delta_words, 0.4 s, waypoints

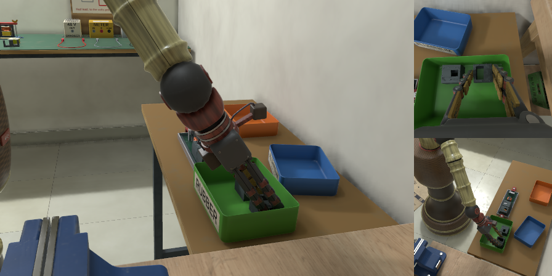R 125 404 655, 55 82 17, 29 0 -96, 51. Camera 451, 2 40 92, 100 -4 0

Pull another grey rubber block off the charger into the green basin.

R down 2 tipaway 0 open 10
